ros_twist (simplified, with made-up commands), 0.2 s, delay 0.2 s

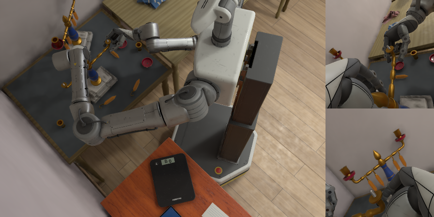R 609 -76 222, 50 78 -37, 84 -54 0, 12, tips 15 30 134, 17 71 136, 7 47 81, -11 43 72. L 664 54 259, 1 1 -100, -16 99 1, 22, tips 16 -34 133, 25 -72 135, 6 -71 135, -11 -66 131. Base. Camera -29 705 1702, 17 -34 -92, -95 -31 -7

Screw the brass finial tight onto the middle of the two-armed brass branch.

right_twist: {linear: {x: 0.002, y: -0.001, z: -0.001}, angular: {x: 0.00, y: 0.00, z: 0.00}}
right_gripper: {position: 0.012}
right_thumb: {thumb_x: 0.000, thumb_y: 0.000, thumb_z: 0.000}
right_index: {index_x: 0.000, index_y: 0.000, index_z: 0.000}
right_middle: {middle_x: 0.000, middle_y: 0.000, middle_z: 0.000}
right_ring: {ring_x: 0.000, ring_y: 0.000, ring_z: 0.000}
left_twist: {linear: {x: 0.000, y: -0.003, z: 0.000}, angular: {x: 0.00, y: 0.00, z: -0.41}}
left_gripper: {position: 0.009}
left_thumb: {thumb_x: -0.005, thumb_y: 0.077, thumb_z: 0.026}
left_index: {index_x: 0.007, index_y: -0.064, index_z: 0.015}
left_middle: {middle_x: 0.000, middle_y: -0.040, middle_z: 0.010}
left_ring: {ring_x: 0.000, ring_y: 0.000, ring_z: 0.000}
cmd_vel: {linear: {x: 0.000, y: 0.000}, angular: {z: 0.00}}
